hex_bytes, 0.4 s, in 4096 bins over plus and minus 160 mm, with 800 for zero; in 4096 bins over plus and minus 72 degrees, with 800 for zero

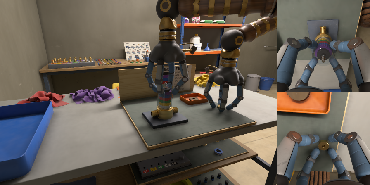R 372 298 669, 0 100 0, 92 0 -39, 40, tips 0 -30 179, 30 0 179, 0 30 179, -30 0 179. L 100 190 585, 0 100 0, 88 0 -48, 52, tips 0 35 179, 36 0 179, 0 -37 178, -36 0 179. Camera 331, -1 33 95, 100 2 0

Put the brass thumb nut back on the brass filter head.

8058008028077FD800D4D8008437FF7AE8007FE8007AE7FE8528007FE7FD8068098067FD800CEC80083C8158538018207FF7BA8207AC7F7820
